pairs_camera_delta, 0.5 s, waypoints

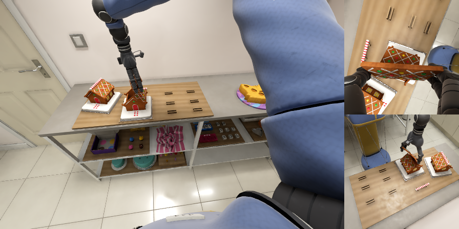R -214 -189 750, 7 67 74, 39 66 -64, 134, tips 0 -80 177, 15 77 179, -15 76 179. Base. Camera 614, 0 -70 -71

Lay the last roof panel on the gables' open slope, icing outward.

position x=-62 y=+43 z=+29 rotation rx=-2.0 ry=+4.2 rz=+16.2 grip=-15 thumb thumb_x=+0 thumb_y=+7 thumb_z=+2 index index_x=+0 index_y=-4 index_z=+1 middle middle_x=+0 middle_y=-8 middle_z=+2 | base forward=+0 left=+0 turn_left=+0.0
